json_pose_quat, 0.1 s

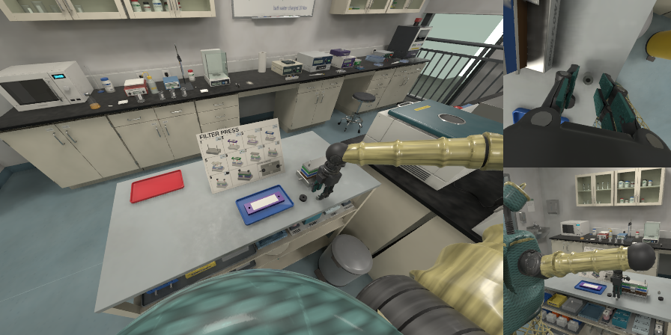R 529 -455 54, 0 0 -100, -98 -19 0, 38. Base. Head -14 44. Camera 130 -21 687, 70 -17 -69, -24 -97 0
{"arm": {"position": [0.529, -0.455, 0.054], "rotation": [0.001, -0.772, 0.636, -0.002], "gripper": 0.038}, "base": [0.000, 0.000, 0.000], "head": [-0.241, 0.768]}

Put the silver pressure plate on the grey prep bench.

{"arm": {"position": [0.542, -0.461, 0.097], "rotation": [-0.001, -0.771, 0.636, -0.001]}}
